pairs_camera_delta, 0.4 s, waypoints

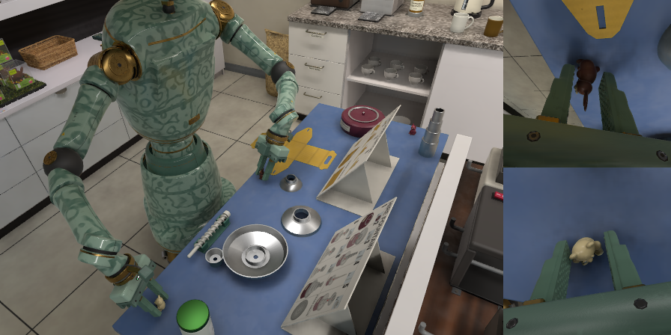R -223 329 879, 48 73 48, -20 63 -75, 34. L 36 22 1223, -31 87 37, 59 49 -65, 26. Base. Camera 1486, -6 -77 -64

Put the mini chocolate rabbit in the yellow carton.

R: position x=+1 y=+5 z=+4 rotation rx=-0.1 ry=+0.0 rz=+0.1 | L: position x=+1 y=+5 z=+5 rotation rx=+0.0 ry=+0.0 rz=-0.1 | base forward=+0 left=+0 turn_left=+0.0
